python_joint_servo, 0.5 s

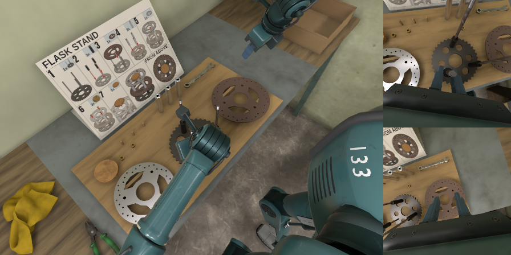R joints -40 133 28 121 -94 48 71, 460 -270 212, 37 -4 -93, -10 -99 0, 36. L joints 52 34 -72 125 -143 87 56, 412 53 120, 45 -21 -87, -43 -90 -1, 19. Torso joints 426. Base. Camera 186 280 724, 38 -37 -85, -74 -67 -3
right.servo_j([-0.691, 2.326, 0.487, 2.115, -1.642, 0.839, 1.238])
right.gripper.move(0.036)
left.servo_j([0.915, 0.590, -1.259, 2.185, -2.498, 1.517, 0.970])
left.gripper.move(0.019)
torso.move(0.426)
base.move(0.000, 0.000, 0.000)

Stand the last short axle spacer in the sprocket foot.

left.servo_j([0.825, 0.598, -1.321, 2.113, -2.616, 1.399, 0.962])
left.gripper.move(0.000)
